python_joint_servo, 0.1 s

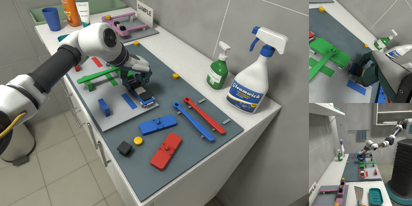R joints 50 -2 44 -24 -64 39, 683 -265 57, 0 0 -100, 84 -55 0, 38, tips 15 20 124, 23 73 125, 6 73 125, -10 40 65, -22 40 59. Torso joints 449. Base. Camera 223 -492 485, 66 22 -71, 36 -93 4
arm.servo_j([0.867, -0.037, 0.770, -0.422, -1.115, 0.689])
arm.gripper.move(0.038)
arm.move_thumb(0.015, 0.020, 0.124)
arm.move_index(0.023, 0.073, 0.125)
arm.move_middle(0.006, 0.073, 0.125)
arm.move_ring(-0.010, 0.040, 0.065)
arm.move_little(-0.022, 0.040, 0.059)
torso.move(0.449)
base.move(0.000, 0.000, 0.000)

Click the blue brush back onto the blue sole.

arm.servo_j([0.869, -0.036, 0.801, -0.414, -1.144, 0.674])
arm.gripper.move(0.048)
arm.move_thumb(0.015, 0.015, 0.124)
arm.move_index(0.023, 0.079, 0.125)
arm.move_middle(0.006, 0.079, 0.125)
arm.move_little(-0.021, 0.039, 0.060)
